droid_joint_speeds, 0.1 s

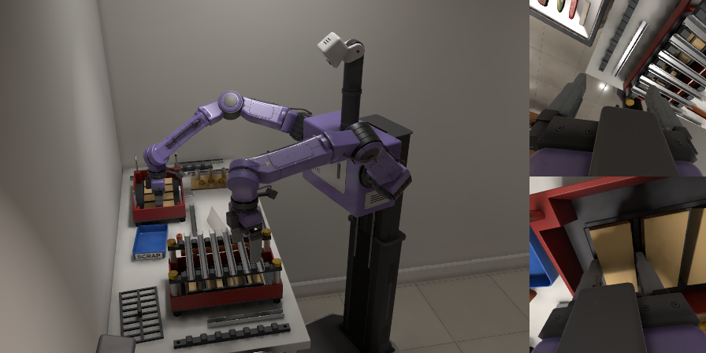R joints 115 39 30 65 -31 -72 44, 610 -417 929, 4 -1 -100, -31 -95 0, 55. L joints 141 18 17 64 5 -98 37, 601 300 1162, 0 0 -100, 0 -100 0, 94. Torso joints 780. Base. Camera 1119 1344 1975, -43 -78 -46, -87 49 -1

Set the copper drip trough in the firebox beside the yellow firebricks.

[0.30, 0.14, 0.22, 0.05, -0.01, -0.54, 0.25, 0.42, 0.00, 0.00, 0.00, 0.03, -0.02, 0.03, -0.01, 0.00, 0.009, 0.000, 0.000, 0.00]
